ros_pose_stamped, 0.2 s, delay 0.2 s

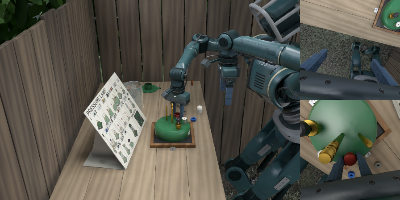R 480 -15 90, 0 0 -100, 83 -55 0, 33. L 314 273 332, 0 0 -100, 0 -100 0, 110. Base. Camera 536 1389 881, 5 -89 -45, -100 -3 -4
right_pose: {position: {x: 0.4802, y: -0.0150, z: 0.0895}, orientation: {x: 0.880, y: 0.474, z: 0.000, w: 0.002}}
right_gripper: {position: 0.0332}
left_pose: {position: {x: 0.3144, y: 0.2731, z: 0.3318}, orientation: {x: 1.000, y: 0.000, z: 0.000, w: 0.000}}
left_gripper: {position: 0.1100}
base: {forward: 0.0000, left: 0.0000, turn_left: 0.000}

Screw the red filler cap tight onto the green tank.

right_pose: {position: {x: 0.4805, y: -0.0148, z: 0.0893}, orientation: {x: 0.614, y: 0.790, z: -0.003, w: 0.002}}
base: {forward: 0.0002, left: -0.0002, turn_left: 0.000}
